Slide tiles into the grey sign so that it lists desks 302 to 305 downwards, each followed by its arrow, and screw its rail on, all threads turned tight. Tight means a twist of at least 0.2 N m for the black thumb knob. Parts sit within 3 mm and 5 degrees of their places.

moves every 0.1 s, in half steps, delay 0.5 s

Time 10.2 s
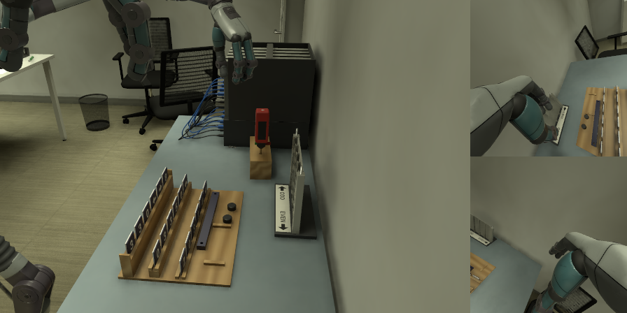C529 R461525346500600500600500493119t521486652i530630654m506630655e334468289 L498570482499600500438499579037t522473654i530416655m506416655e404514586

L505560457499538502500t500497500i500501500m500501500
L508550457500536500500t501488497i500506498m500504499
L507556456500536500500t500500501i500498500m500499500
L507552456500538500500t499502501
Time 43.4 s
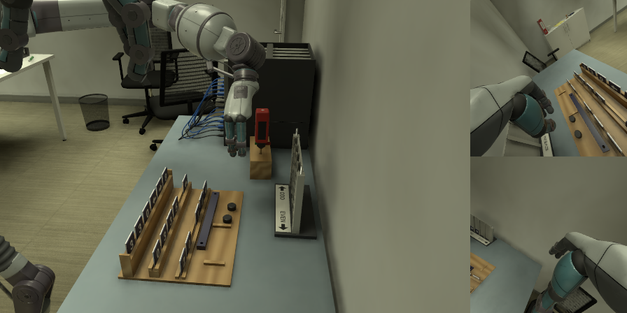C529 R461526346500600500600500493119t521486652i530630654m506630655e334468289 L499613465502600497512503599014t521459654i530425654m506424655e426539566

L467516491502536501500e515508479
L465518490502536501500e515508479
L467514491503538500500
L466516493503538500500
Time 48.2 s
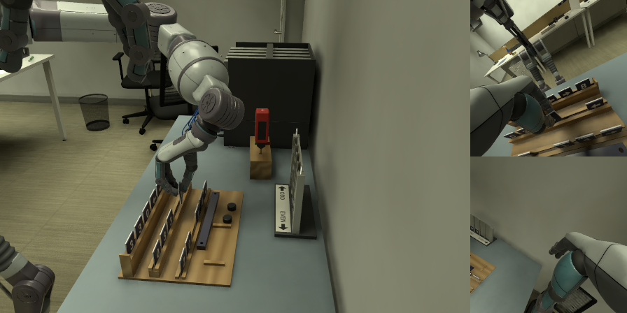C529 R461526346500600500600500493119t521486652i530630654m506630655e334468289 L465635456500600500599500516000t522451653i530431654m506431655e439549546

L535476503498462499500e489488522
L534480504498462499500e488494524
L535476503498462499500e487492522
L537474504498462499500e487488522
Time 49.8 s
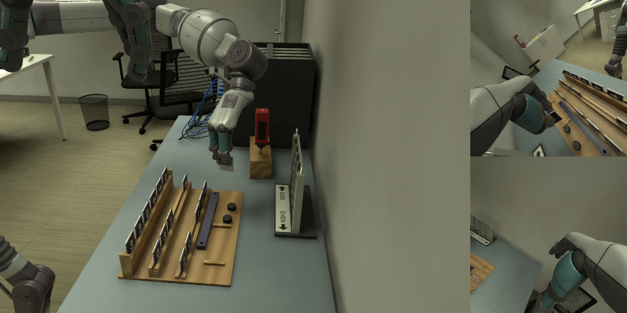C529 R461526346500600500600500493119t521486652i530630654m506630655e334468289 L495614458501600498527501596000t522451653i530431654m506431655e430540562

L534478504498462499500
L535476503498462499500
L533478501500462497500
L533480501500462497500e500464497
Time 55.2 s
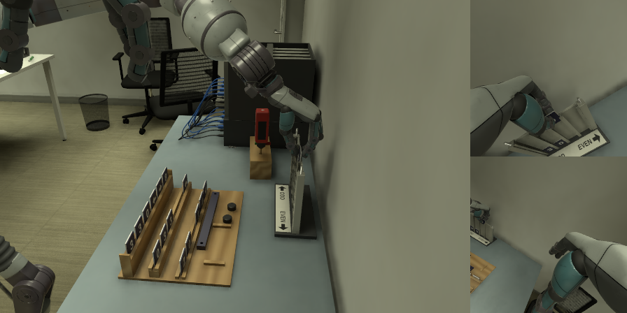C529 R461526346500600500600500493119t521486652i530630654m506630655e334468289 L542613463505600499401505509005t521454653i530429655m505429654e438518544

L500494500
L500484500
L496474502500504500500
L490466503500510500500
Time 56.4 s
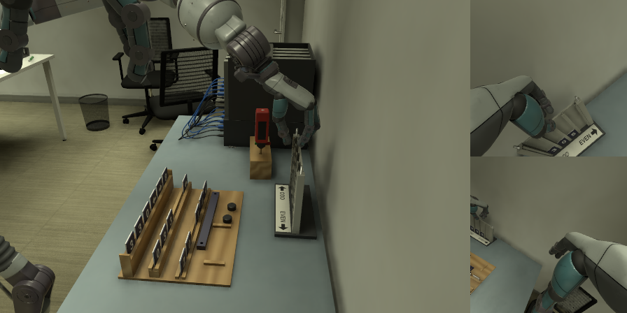C529 R461525346500600500600500494119t521486652i530630654m506630655e334468289 L537604464505600498405506529015t521459653i530425655m505425655e433513552

L466502510499538502500e481526533
L466504510499538502500
L469502510500538500500
L466508510502538501500
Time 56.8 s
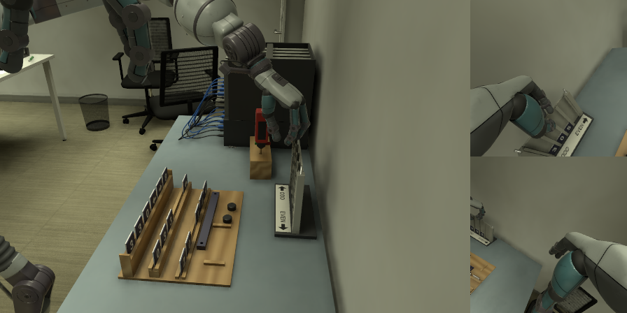C529 R461526346500600500600500493119t521486652i530630654m506630655e334468289 L529604466505600498417505555015t521459653i530425655m505425655e429515559

L466508510500538503500
L466510510500538503500
L466514510500540503500
L466514510502540501500e497532508
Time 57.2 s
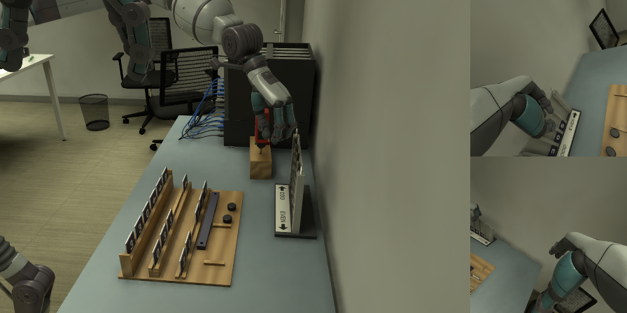C529 R461526346500600500600500493119t521486652i530630654m506630655e334468289 L522604468505600497435505576015t521459653i530425655m505425655e425521566

L466516510502538501500e495522507
L467516509502538501500
L467518509500538503500
L466522510500538503500
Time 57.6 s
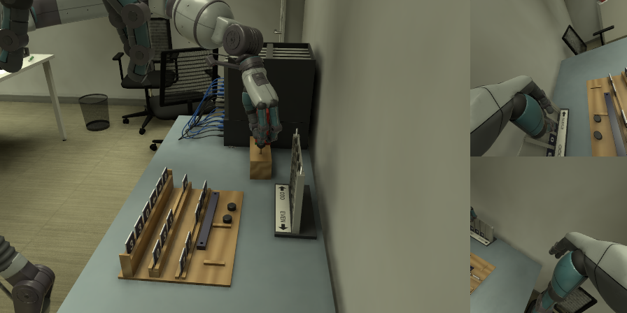C529 R461526346500600500600500493119t521486652i530630654m506630655e334468289 L515606470504600497459505591015t521459653i530425655m505425655e423530571

L466518510502538501500
L466516510502538501500e506512495
L466518510503538502500
L465518507503538502500
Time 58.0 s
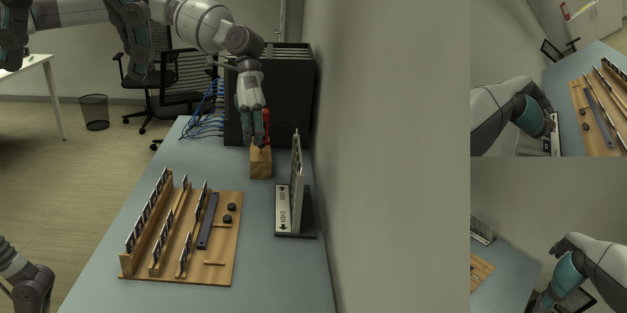C529 R461526346500600500600500493119t521486652i530630654m506630655e334468289 L507609472503600496487504599015t521459653i530425655m505425655e422535572

L467516509502538501500
L467518509502538501500
L467518509503538502500e509506487
L467520509503538502500e509502487
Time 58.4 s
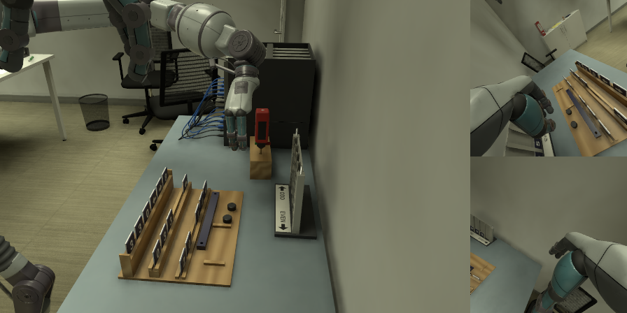C529 R461526346500600500600500493119t521486652i530630654m506630655e334469289 L500613475503600496515503599015t521459653i530425655m505425655e422539571

L467518509502538501500e508502489
L464520509502538501500
L467514509503538500500
L467516509504538501500
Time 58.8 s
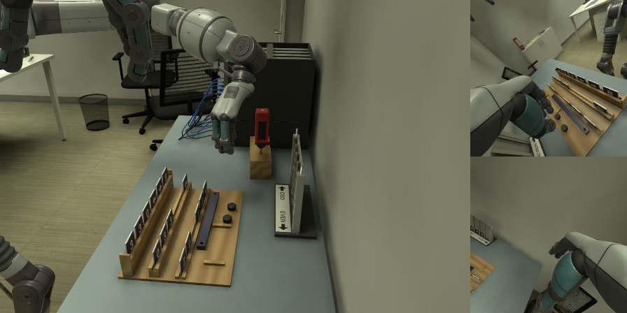C529 R461526346500600500600500493119t521486652i530630654m506630655e334468289 L493617476502600497543502590015t521459653i530425655m505425655e424542570

L467518509503538502500
L467518509502538501500e510502490
L467518509502538501500e510498490
L467516509503538500500e507500490
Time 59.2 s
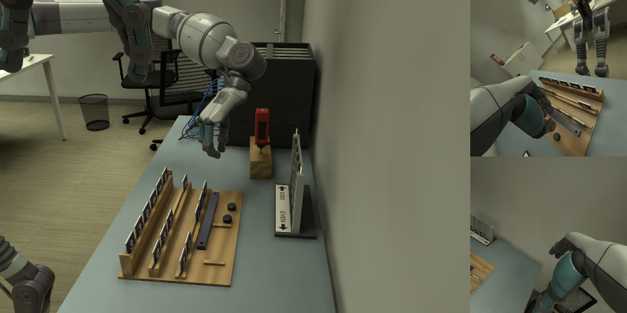C529 R461526346500600500600500493119t521486652i530630654m506630655e334468289 L486620478501600497564502577015t521459653i530425655m505425655e425543568

L467514509503538500500e506502492
L464516509502538501500e506502492
L464520509503538502500e506504492
L469516510503536500500e506500492
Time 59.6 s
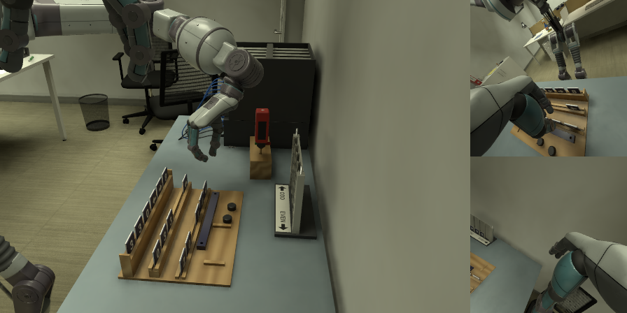C529 R461526346500600500600500493119t521486652i530630654m506630655e334468289 L478624480500600498585501553015t521459653i530425655m505425655e426544566

L467522509502536501500e506504492
L467524509502538501500e506506492
L469528505502534501500e506508492
L475534504503528500500
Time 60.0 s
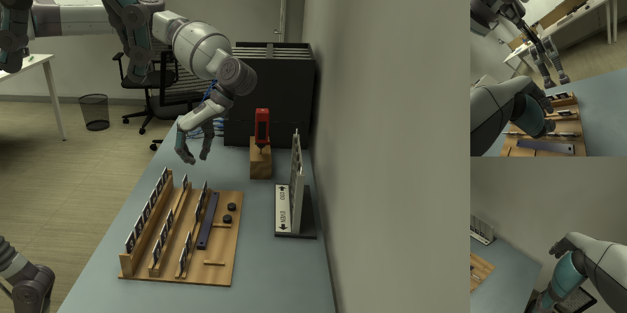C529 R461526346500600500600500493119t521486652i530630654m506630655e334468289 L471628482500600499596500527015t521459653i530425655m505425655e427544565

L484534506503518500500
L493528503
L499518502500502500500
L500510500
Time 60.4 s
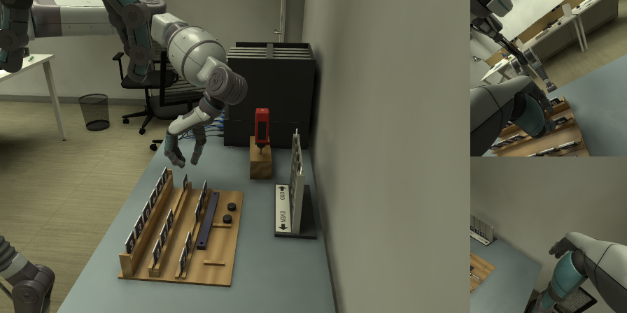C529 R461526346500600500600500493119t521486652i530630654m506630655e334468289 L464632484500600499600500503015t521459653i530425655m505425655e428545564

hold
hold
hold
L500506500
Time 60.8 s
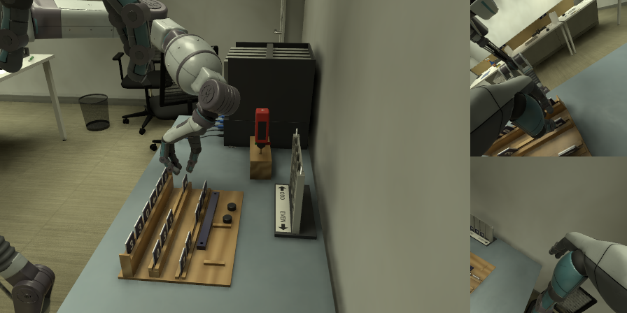C529 R461526346500600500600500493119t521486652i530630654m506630655e334468289 L462639485500600500600500492015t521459653i530425655m505425655e429548562

L500514500
L501524498
L501532498500498500500e503512492
L500532500e505508493
L500524500t500498500i500502500m500502500e502508497
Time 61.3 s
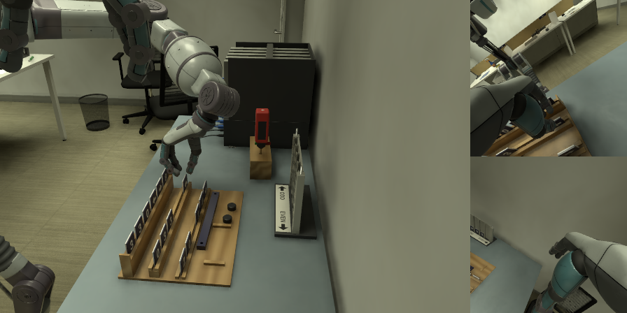C529 R461526346500600500600500493119t521486652i530630654m506630655e334468289 L462640485500600500600500492015t521459653i530425655m505425655e429549562

L498514499t500494500i500505500m500505500
L500504500m500505500
Lt500495500i500505500m500506500
Lt500495500i500505500m500506500
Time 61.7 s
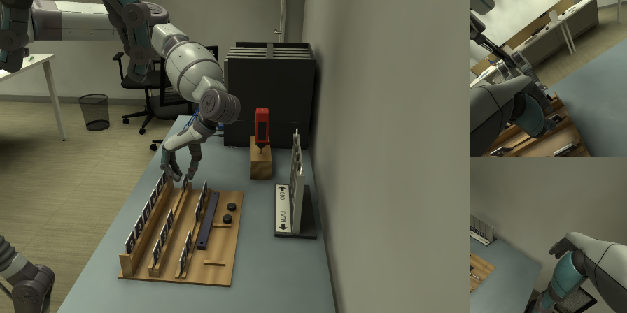C529 R461526346500600500600500493119t521486652i530630654m506630655e334468289 L462646485500600500600500493015t521459653i530425655m505425655e429551561

Lt500499500i500505500m500506500
Lt500497499i500502499m500501499
L500500500t501491497i500504498m501502498
L500492500t502485495i500506497m501503498
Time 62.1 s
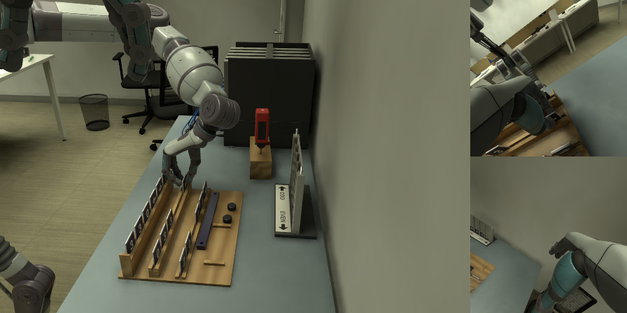C529 R461526346500600500600500493119t521486652i530630654m506630655e334468289 L462648485500600500600500493004t521454653i530430655m505430655e430552561

L501480498t502484495i499508497m501505498
L507464497500494500500i499509497
L511452495500486500500m500506497
L521452491499476502500t501486495e498480506
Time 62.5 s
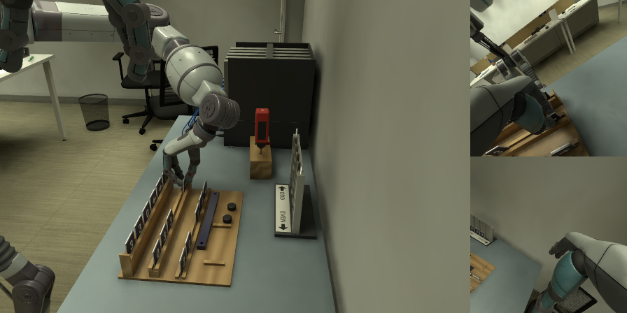C529 R461526346500600500600500493119t521486652i530630654m506630655e334468289 L462648485500600500600500493002t521454654i530432655m505432655e430552561

L529460486499468502500e500482503
L534468487498464499500e498490503
L534474487498462499500e495494507
L534474487497462500500e497494505
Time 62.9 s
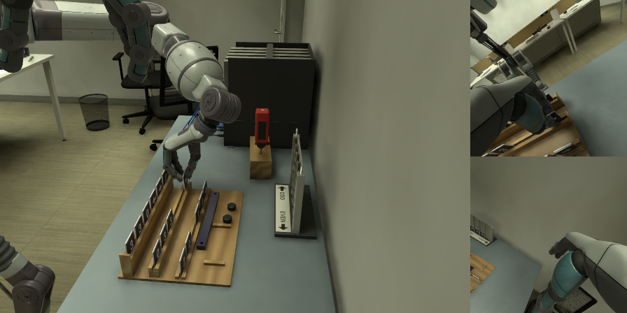C529 R461526346500600500600500493119t521486652i530630654m506630655e334468289 L463641484500600500600500497000t521452653i529432655m506432655e429550562

L532478486497462500500e497496505
L535476485498462499500
L534478487498462499500
L532478486498462499500
